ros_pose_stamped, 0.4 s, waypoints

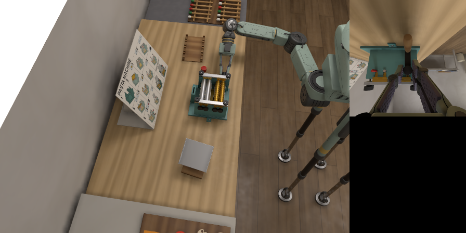R 656 -149 85, -1 87 -50, -100 -1 0, 21. Base. Camera 704 968 1387, 11 -52 -85, -99 -17 -2
pose: {position: {x: 0.6560, y: -0.1485, z: 0.0850}, orientation: {x: -0.615, y: 0.610, z: 0.356, w: 0.351}}
gripper: {position: 0.0208}
base: {forward: 0.0000, left: 0.0000, turn_left: 0.000}

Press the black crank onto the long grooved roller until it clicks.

pose: {position: {x: 0.6563, y: -0.1371, z: 0.0852}, orientation: {x: -0.617, y: 0.608, z: 0.354, w: 0.352}}
gripper: {position: 0.0002}
base: {forward: 0.0004, left: -0.0003, turn_left: 0.000}
